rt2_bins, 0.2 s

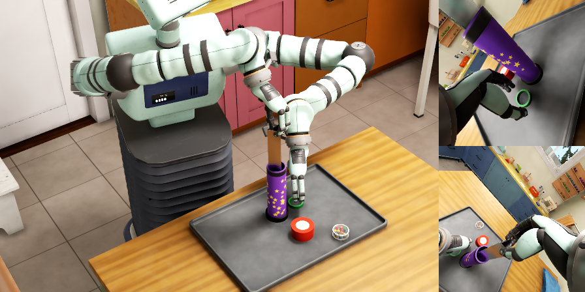R 566 138 279, 1 0 -100, 96 29 0, 16, tips 13 22 104, 18 52 105, 3 48 106. L 536 200 47, 0 0 -100, -96 26 0, 49, tips 13 -9 105, 18 -70 105, 4 -70 105. Base. Camera 1823 -345 1270, -77 21 -61, 30 95 -6

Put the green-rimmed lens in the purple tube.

0 129 128 108 127 129 128 253 128 128 128 128 128 128 128 128 128 132 126 124 127 129 136 100 128 128 128 128 128 128 128 128 128 128 128 128
